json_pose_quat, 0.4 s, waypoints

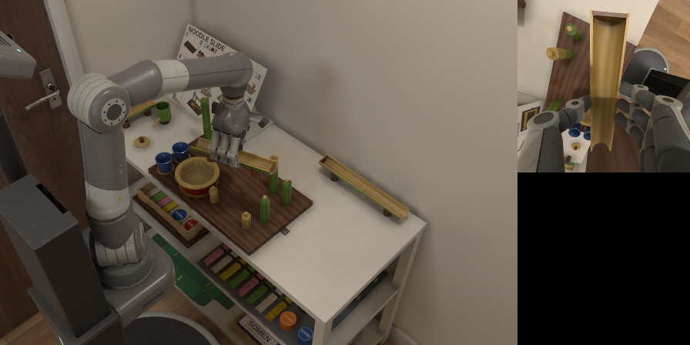R 481 32 264, -6 -1 -100, -95 -32 6, 42, tips 0 -33 175, 30 32 178, 0 33 178, -30 33 178. Base. Camera -287 -853 1371, 49 50 -71, 71 -70 0
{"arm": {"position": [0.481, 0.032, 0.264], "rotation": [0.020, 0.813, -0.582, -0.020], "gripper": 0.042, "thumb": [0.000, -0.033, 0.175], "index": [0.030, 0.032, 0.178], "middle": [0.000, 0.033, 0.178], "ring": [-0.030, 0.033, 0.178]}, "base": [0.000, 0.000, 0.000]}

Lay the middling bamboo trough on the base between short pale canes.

{"arm": {"position": [0.456, 0.028, 0.244], "rotation": [0.015, 0.729, -0.683, -0.026], "gripper": 0.027, "thumb": [0.000, -0.019, 0.171], "index": [0.030, 0.024, 0.176], "middle": [0.000, 0.023, 0.176], "ring": [-0.030, 0.024, 0.176]}}
